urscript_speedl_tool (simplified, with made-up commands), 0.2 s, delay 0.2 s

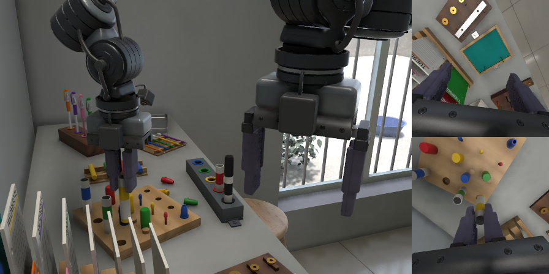R -140 309 620, -1 100 0, 98 0 -19, 17. L 102 203 390, 0 100 0, 90 0 -43, 94. Base. Camera 442, 0 34 94, 100 -1 0

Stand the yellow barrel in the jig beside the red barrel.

right: speedl(in_tool([0.220, 0.099, -0.004, 0.00, 0.00, 0.00]), a=5)
right: rq_move(231)
left: speedl(in_tool([0.000, 0.000, 0.000, 0.00, 0.00, 0.00]), a=5)
left: rq_move(0)
set_base([0.000, 0.000, 0.00])
